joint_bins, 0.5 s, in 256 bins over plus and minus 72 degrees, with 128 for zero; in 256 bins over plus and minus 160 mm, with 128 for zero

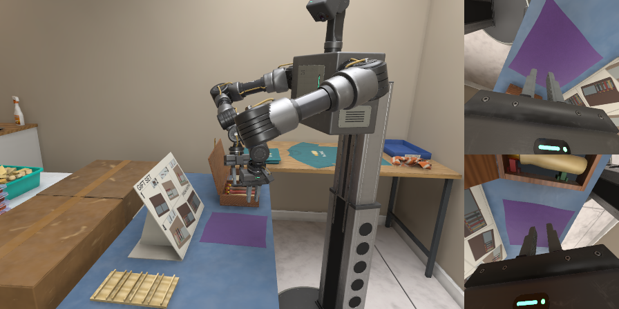R joints 75 32 -111 120 -54 -23 74, 369 -138 149, -1 26 -96, -100 -8 -2, 21. L joints 73 13 -108 116 -66 -28 103, 355 47 148, 3 -19 -98, 100 9 1, 21. Torso joints 913. Base. Camera 649 1073 622, -20 -94 -27, -98 20 1

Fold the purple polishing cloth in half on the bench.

120 120 129 121 128 116 156 84 131 129 123 102 130 143 77 81 128 128 128 128
